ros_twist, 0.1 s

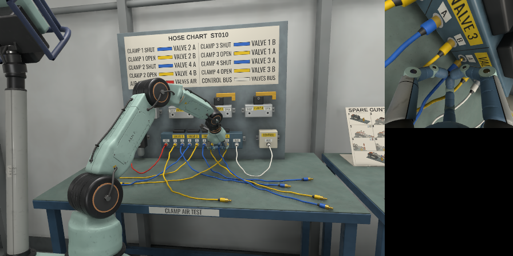R 626 -318 91, 63 -7 -77, 28 -91 32, 5, tips 0 -11 133, 10 6 128, -6 6 134. Base. Camera -706 -402 463, 97 16 -19, 15 -99 -4

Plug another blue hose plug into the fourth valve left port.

twist: {linear: {x: 0.016, y: 0.001, z: 0.015}, angular: {x: 0.00, y: 0.00, z: 0.00}}
gripper: {position: 0.000}
thumb: {thumb_x: 0.000, thumb_y: 0.000, thumb_z: 0.000}
index: {index_x: 0.000, index_y: 0.000, index_z: 0.000}
middle: {middle_x: 0.000, middle_y: 0.000, middle_z: 0.000}
cmd_vel: {linear: {x: 0.000, y: 0.000}, angular: {z: 0.00}}
